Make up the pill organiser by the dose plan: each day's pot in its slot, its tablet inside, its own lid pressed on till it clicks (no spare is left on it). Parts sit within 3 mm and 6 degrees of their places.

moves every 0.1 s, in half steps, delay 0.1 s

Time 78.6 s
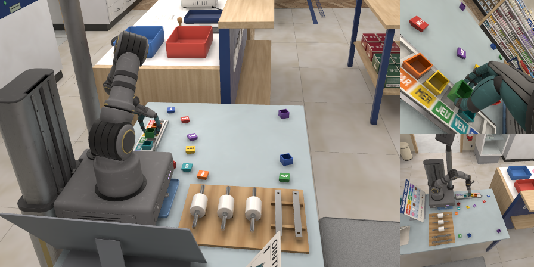C531 R445694583500600500599500485029t512519604i518560605m503560605e448596532

R499512499
R500512497
R500514497
R501514499
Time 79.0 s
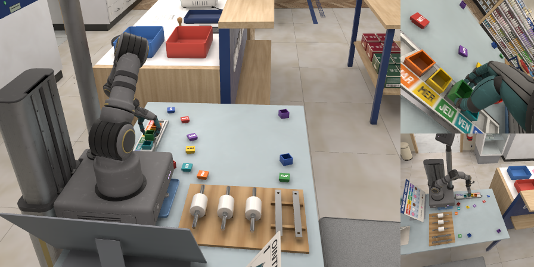C531 R445696583500600499599500484029t512519604i518560605m503560605e448598533

R501512499
R501512499
R501512499
R501512499
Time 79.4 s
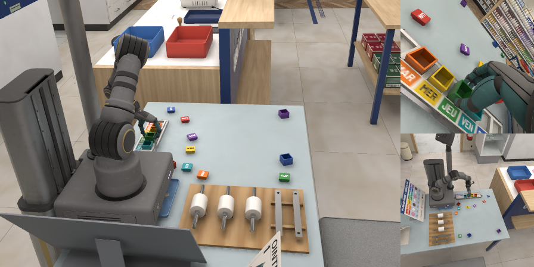C531 R445699583500600499599500484029t512519604i518560605m503560605e448599534

R501508499
hold
hold
hold
